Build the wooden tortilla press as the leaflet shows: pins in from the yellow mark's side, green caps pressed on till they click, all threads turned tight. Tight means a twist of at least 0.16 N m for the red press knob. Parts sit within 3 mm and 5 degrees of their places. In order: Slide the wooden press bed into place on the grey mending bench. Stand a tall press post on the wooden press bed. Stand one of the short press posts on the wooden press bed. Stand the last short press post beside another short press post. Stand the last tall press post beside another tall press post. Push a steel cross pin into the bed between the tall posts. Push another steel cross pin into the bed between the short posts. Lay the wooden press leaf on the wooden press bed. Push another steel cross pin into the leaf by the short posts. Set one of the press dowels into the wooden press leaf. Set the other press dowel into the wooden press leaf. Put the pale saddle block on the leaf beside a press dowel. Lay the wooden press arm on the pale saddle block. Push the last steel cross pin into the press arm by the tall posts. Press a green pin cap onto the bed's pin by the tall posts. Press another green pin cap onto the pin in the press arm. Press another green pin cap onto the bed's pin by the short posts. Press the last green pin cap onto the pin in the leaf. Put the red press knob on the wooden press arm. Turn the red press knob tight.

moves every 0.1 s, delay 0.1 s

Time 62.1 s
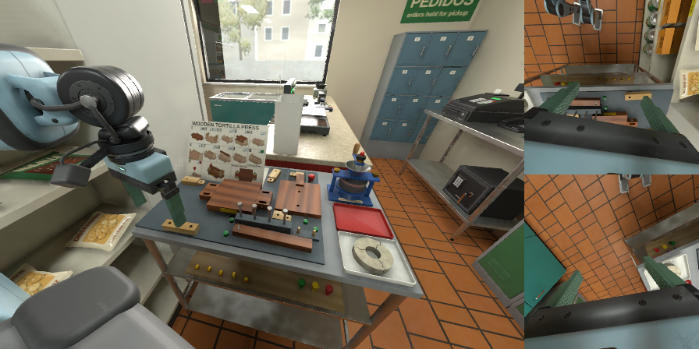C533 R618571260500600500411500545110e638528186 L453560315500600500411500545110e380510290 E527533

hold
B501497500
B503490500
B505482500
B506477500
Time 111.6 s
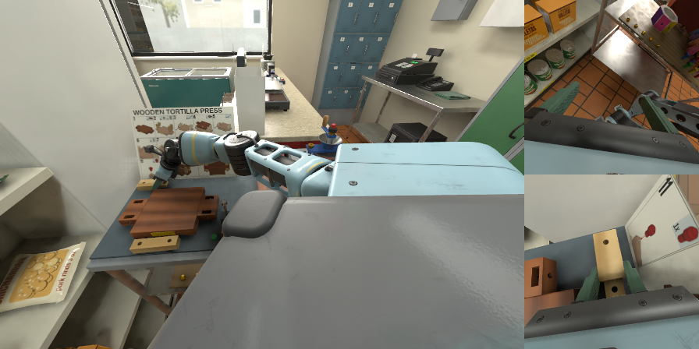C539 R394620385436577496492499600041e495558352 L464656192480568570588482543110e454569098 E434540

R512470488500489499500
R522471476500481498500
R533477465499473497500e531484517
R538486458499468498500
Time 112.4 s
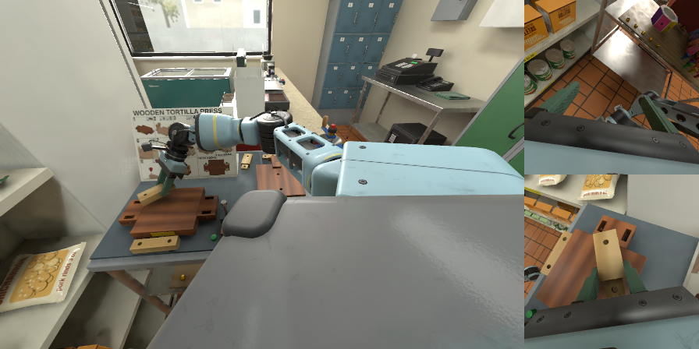C539 R420607355460579453424500565041e516551363 L463657192480568570588482543110e454569098 E434540

R526507466498475501500
R516509478498483501500
R507509489499491501500
R502505496
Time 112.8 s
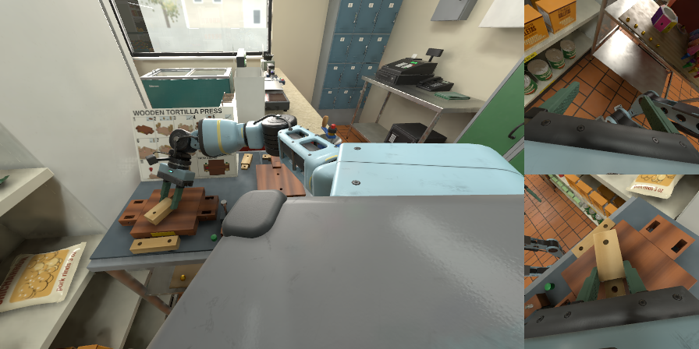C539 R427610345473577442410500543041e517554363 L463657192480568570588482543110e454569098 E434540

hold
hold
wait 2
R500503500499500500500
R500506500
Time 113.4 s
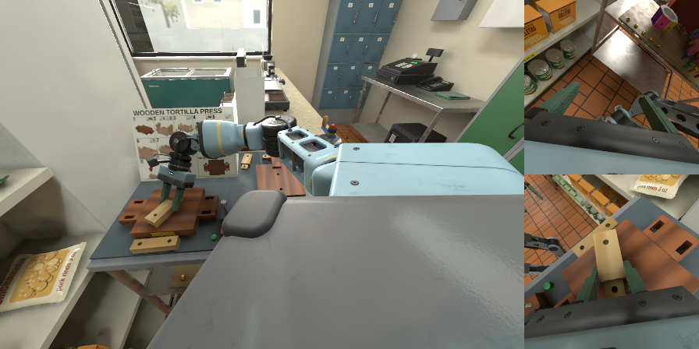C539 R428610344473577442409500543041e517554363 L463657192480568570588482543110e454569098 E434540

R499508501
R499507501
R500504500e499499500
R500501499499500500500e501497500
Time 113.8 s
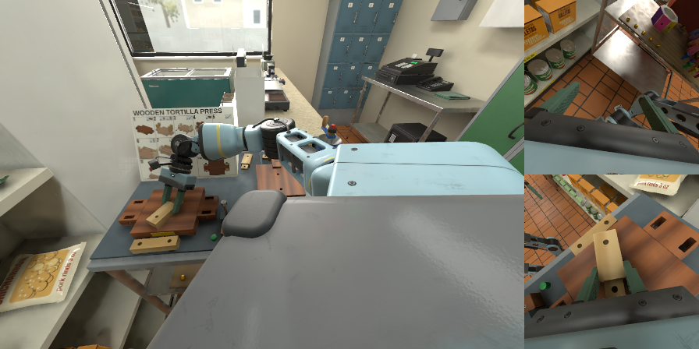C539 R427613344473576442409500542041e517555363 L463657192480568570588482543110e454569098 E434540

hold
hold
R500501500500500500516
hold
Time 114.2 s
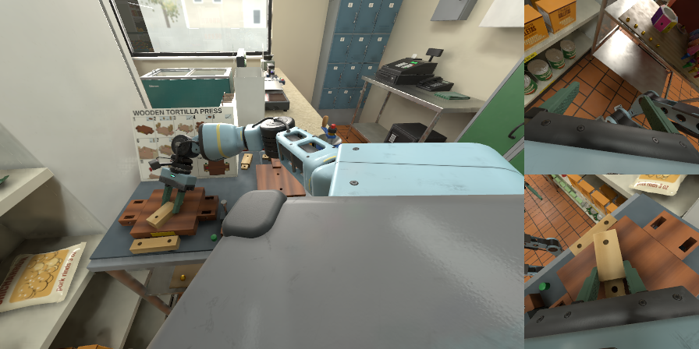C539 R427613344472576441410500543041e517554363 L463657192480568570588482543110e454569098 E434540

hold
hold
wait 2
R500499499506500497500
R499497498512500494500
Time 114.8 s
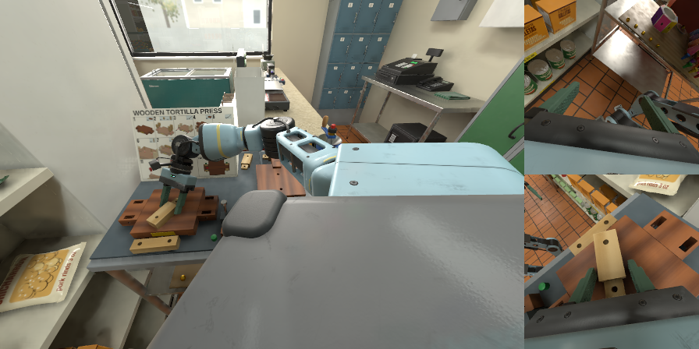C539 R427614344473577442410500543057e516554363 L463656192480568570588482543110e454569098 E434540

R498495496521499490500
R498495495528500486500
R497494495532500485500
R497494495533500484500
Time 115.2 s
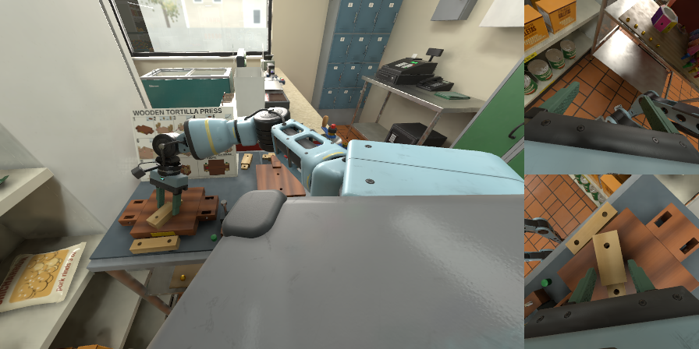C539 R427611343488595472409501542057e508544360 L463656192480568570588482543110e454569098 E434540

R497495494533500484500e456475477
R496495494534500484500
R497495494533500484500
R498496494532500484500
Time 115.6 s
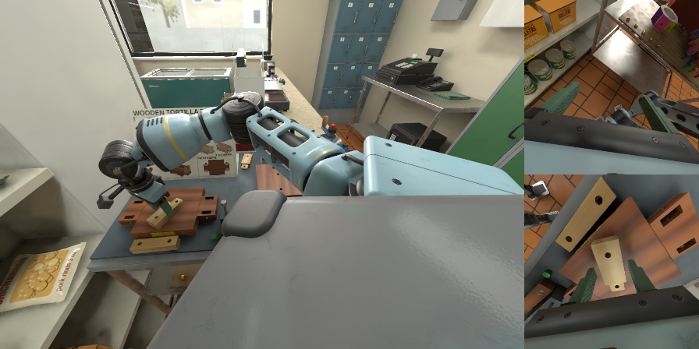C539 R425609340511597522409501543057e488535348 L463657192480568570588482543110e454569098 E434540

R497498494532500484500
R497501494530500486500
R497504494524500489500
R498505496515500493500
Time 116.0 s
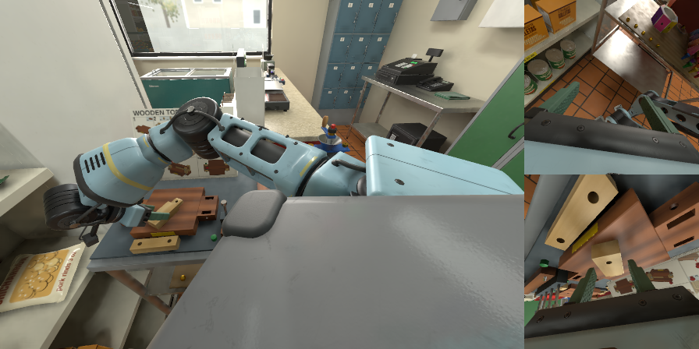C539 R424609338530572562410501543057e471538330 L463657192480568570588482543110e454569098 E434540

R500503498507499497500
R501501500502499499500
hold
hold
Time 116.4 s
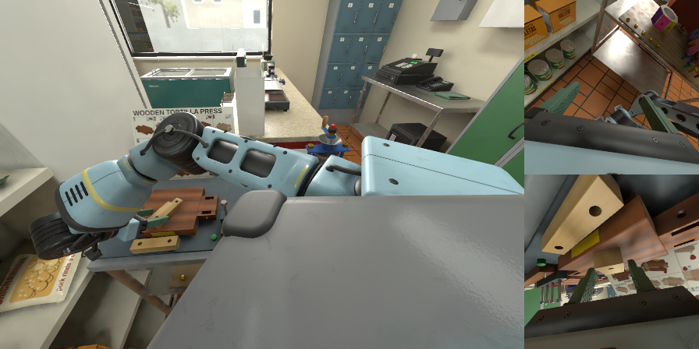C539 R424609337533564569409500542057e469540327 L463657192480568570588482543110e454569098 E434540

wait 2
R501507503
R502513505500501500460
R502510504500501500460
R501503501500500500460
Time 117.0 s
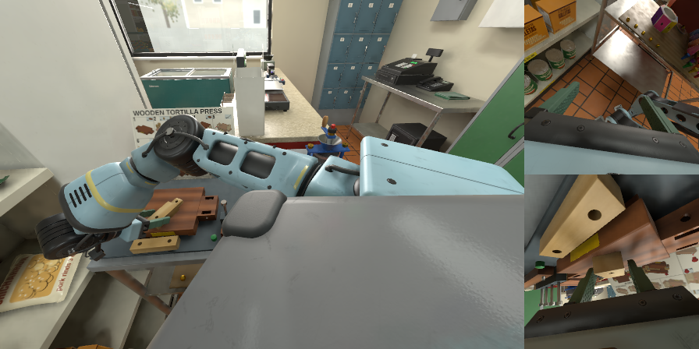C539 R424613338534564569410501543043e469542327 L463657192480568570588482543110e454569098 E434540

R501500500500499500490
R500500500500500500490
R500500500500500500490
hold
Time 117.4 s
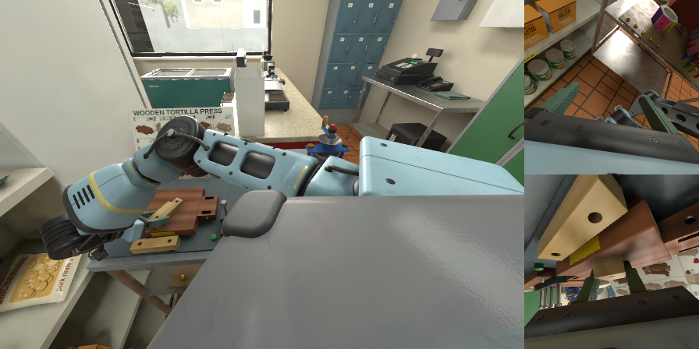C539 R424613338533564569410501543041e469542327 L463657192480568570588482543110e454569098 E434540

R500500500
hold
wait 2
R500493500
R500485501499500500500
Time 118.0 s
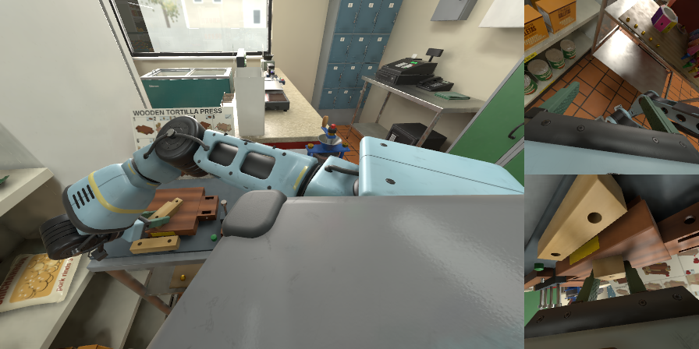C539 R424612338533564569410501543041e469541327 L463657192480568570588482543110e454569098 E434540

R504475503494500500500
R509470505488499499500
R515469511479498499500
R522474515471497499500
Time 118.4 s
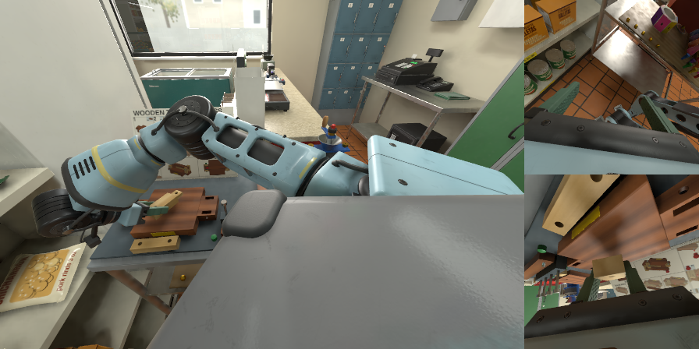C539 R427602340533573561409507541041e474534333 L463657192480568570588482543110e454569098 E434540

R528480518466496500500
R531487519465495501500
R533492519466494503500e558503538
R532496518467494505500e553507530
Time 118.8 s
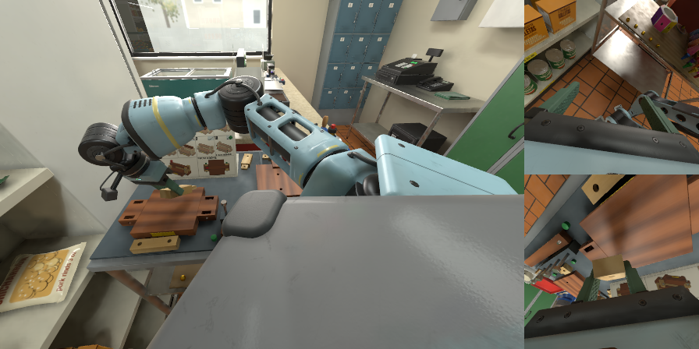C539 R441593349528595514406524524041e501529356 L463657192480568570588482543110e454569098 E434540

R528496516466493507500e550512524
R522496513467493509500e541515517
R517496511468493510500e531516511
R513496510468494511500e522516507
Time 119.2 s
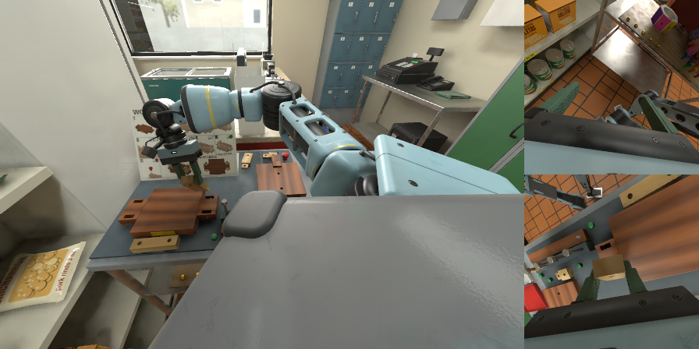C539 R451591355516593468402518502041e519535364 L463656192480568570588482543110e454569098 E434540

R512502510471495511500e517517504
R511505511476496511500e511516503
R508506509485497508500
R505509505493498503500
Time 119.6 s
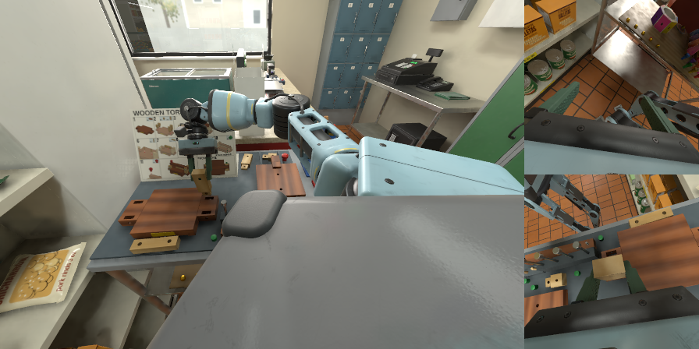C539 R456593359506578437400502493041e524542365 L464656191480568570588482543110e454569098 E434540

R501504502
R500502501500500500500
R500500500500500500500
hold
hold
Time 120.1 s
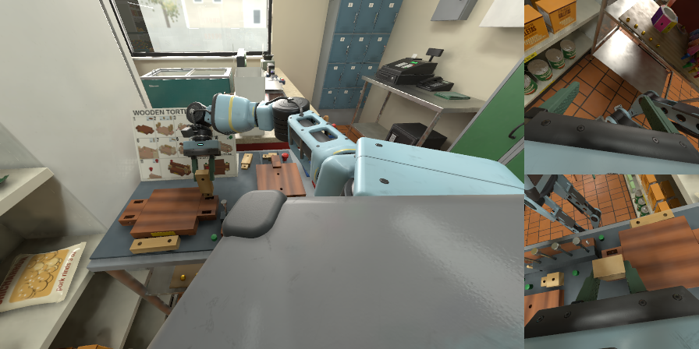C539 R457594360506576436400501492041e524543366 L463656192480568570588482543110e454569098 E434540

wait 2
R500501499499500500500
R500502499
R500503499499500500500
R500506499
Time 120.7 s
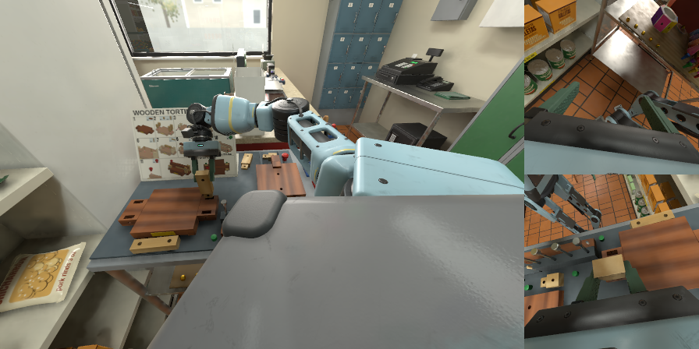C539 R457595360506576435400500492041e524543366 L463656192480568570588482543110e454569098 E434540

R501509499
R501512499
R500513499499500500500
R500512499
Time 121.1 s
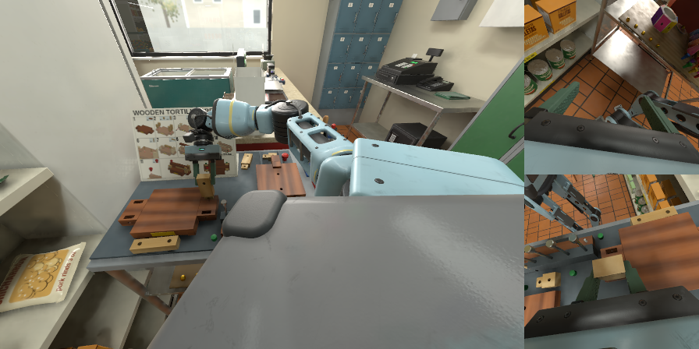C539 R457600360505576435400500492041e524545365 L463656192480568570588482543110e454569098 E434540

R500511499
R500509498
R500506498
hold
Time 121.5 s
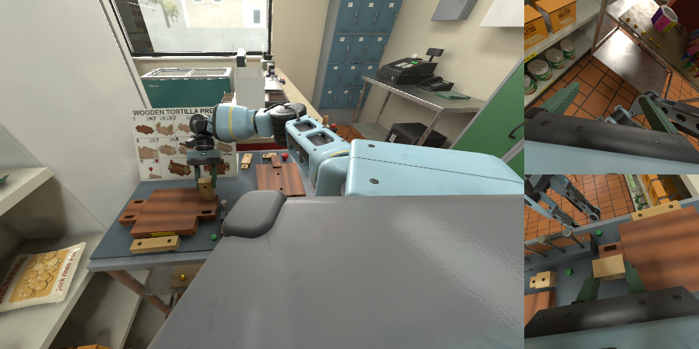C539 R457603360505576435400500492041e523546365 L463656192480568570588482543110e454569098 E434540

hold
R500502499499500500512
hold
hold
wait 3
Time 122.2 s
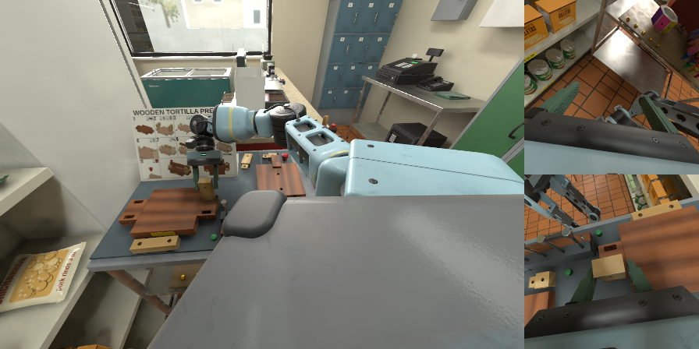C539 R457604359505575434400500492053e523547365 L464656192480568570588482543110e454569098 E434540

hold
hold
hold
R499495502
R499489506
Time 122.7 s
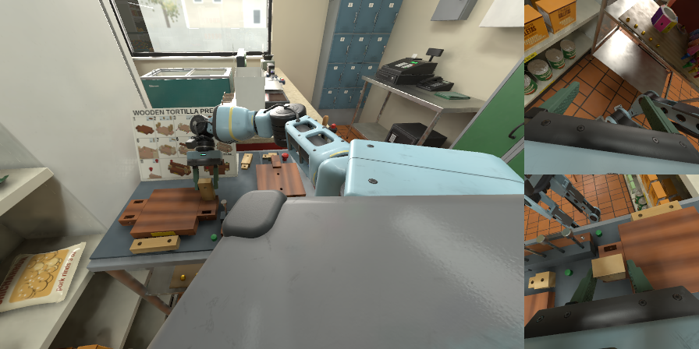C539 R457604359505575434400500492053e523547365 L463656192480568570588482543110e454569098 E434540

R499481511
R501476516500501499500
R506477521503504497500
R514483528506509493500
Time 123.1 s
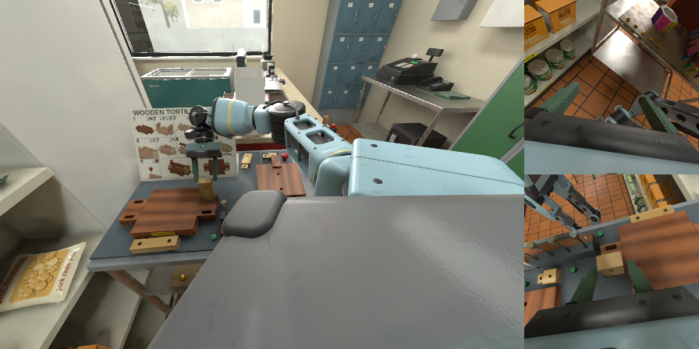C539 R457595365505575435400501493053e522543365 L463656192480568570588482543110e454569098 E434540

R526492537509517489500
R536500546513523485500e524490504
R541504550514527483500e524490503
R543505552515530483500
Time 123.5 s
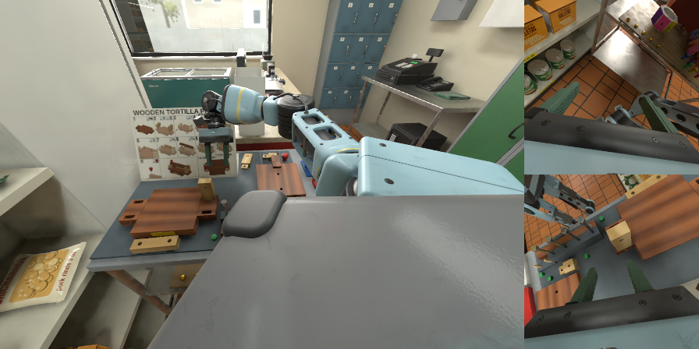C539 R469592383503584446404518523053e531539367 L463656192480568570588482543110e454569098 E434540

R544507552515530485500
R543508551515529488500
R543510550514529490500
R541511548514529491500
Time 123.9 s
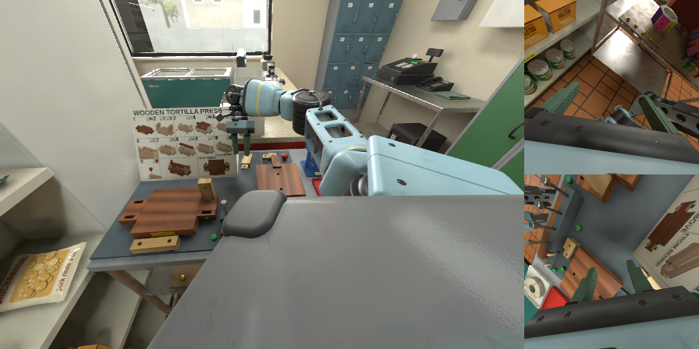C539 R489595406501594465431526567053e540539367 L463656192480568570588482543110e454569098 E434540

R538513546514530492500
R536514545514531493500
R534518543514532495500
R531524539514530497500
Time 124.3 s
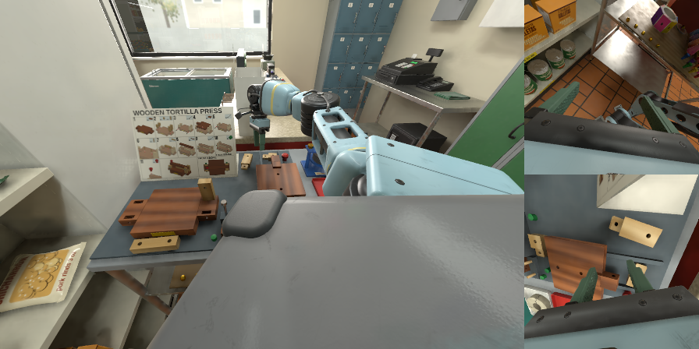C539 R506601426501599485472515595053e544541367 L463656192480568570588482543110e454569098 E434540

R525529529511524498500
R517531519508517499500
R508526510504509499500
R502517503502503500500
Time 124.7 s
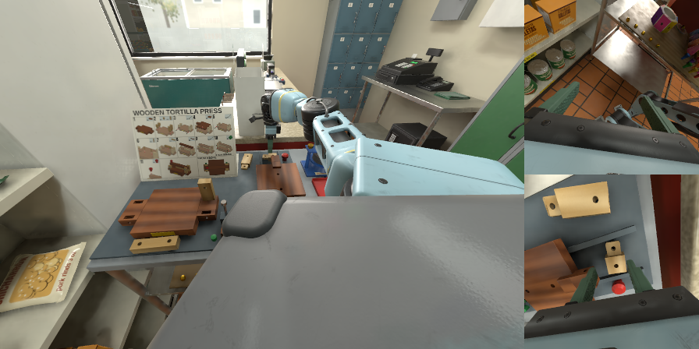C539 R516613437501600499505501600053e544546367 L463656192480568570588482543110e454569098 E434540

R498508500
hold
hold
R500500500
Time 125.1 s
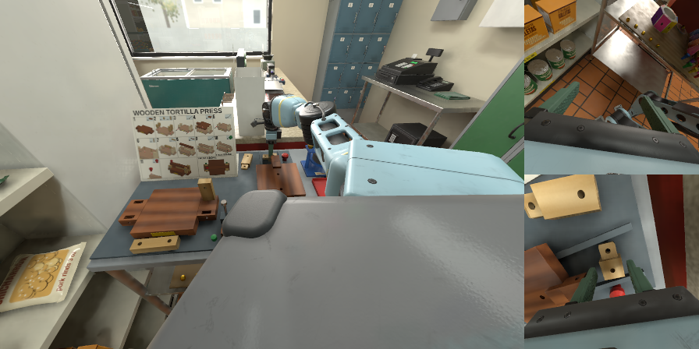C539 R516616437500600500506500600053e544546367 L463656192480568570588482543110e454569098 E434540

hold
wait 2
R500504500
R500509499
R500515499
